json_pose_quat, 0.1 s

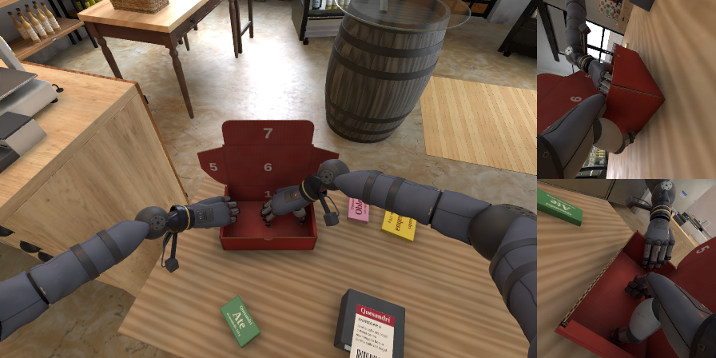R 485 -44 817, 2 1 -100, -4 100 1, 72, tips 15 2 124, 20 89 125, 3 88 125, -13 90 122, -27 91 108. L 500 116 823, 56 -20 -81, -1 97 -24, 7, tips 15 -33 123, 21 -54 123, 4 -56 125, -12 -59 121, -27 -61 110. Base. Head 0 52. Camera 118 0 1481, 62 0 -79, 0 -100 0
{"right": {"position": [0.485, -0.044, 0.817], "rotation": [0.008, -0.022, 1.000, 0.006], "gripper": 0.072, "thumb": [0.015, 0.002, 0.124], "index": [0.020, 0.089, 0.125], "middle": [0.003, 0.088, 0.125], "ring": [-0.013, 0.090, 0.122], "little": [-0.027, 0.091, 0.108]}, "left": {"position": [0.500, 0.116, 0.823], "rotation": [0.288, -0.041, 0.950, -0.115], "gripper": 0.007, "thumb": [0.015, -0.033, 0.123], "index": [0.021, -0.054, 0.123], "middle": [0.004, -0.056, 0.125], "ring": [-0.012, -0.059, 0.121], "little": [-0.027, -0.061, 0.110]}, "base": [0.000, 0.000, 0.000], "head": [-0.001, 0.909]}

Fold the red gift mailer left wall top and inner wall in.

{"right": {"position": [0.483, -0.046, 0.802], "rotation": [0.001, -0.025, 1.000, 0.009], "gripper": 0.068, "thumb": [0.015, 0.007, 0.124], "index": [0.021, 0.088, 0.125], "middle": [0.004, 0.089, 0.125], "ring": [-0.013, 0.089, 0.121], "little": [-0.027, 0.092, 0.109]}, "left": {"position": [0.503, 0.114, 0.805], "rotation": [0.300, -0.042, 0.946, -0.115], "gripper": 0.000, "thumb": [0.016, -0.047, 0.119], "index": [0.021, -0.053, 0.123], "middle": [0.004, -0.053, 0.124], "ring": [-0.012, -0.057, 0.120], "little": [-0.027, -0.056, 0.108]}, "head": [0.002, 0.908]}
